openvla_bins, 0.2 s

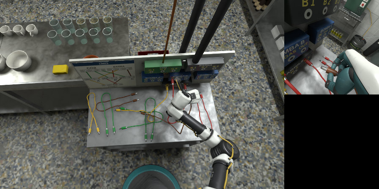R 270 6 1039, -7 11 99, 96 -25 10, 2, tips 19 34 106, 18 58 108, 6 45 63, -10 43 56, -22 42 51. Base. Camera 2003, -1 -36 -93

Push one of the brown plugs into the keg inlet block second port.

126 131 166 132 106 162 0 128 128 128 128 128 128 128 128 128 128 128 128 128 128 128 128 128 128
